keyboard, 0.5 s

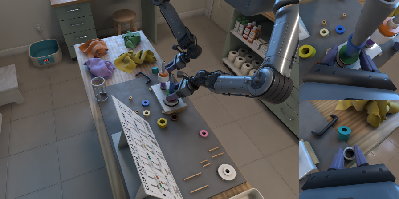R 87 883 1087, -72 68 13, 17 0 98, 34. L 92 824 816, -69 68 25, 34 0 94, 65. Base. Camera 1697, -2 73 68, 100 2 0

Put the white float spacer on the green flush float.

R> d2 r29 s9 q2 x8 L> d15 r13 s6
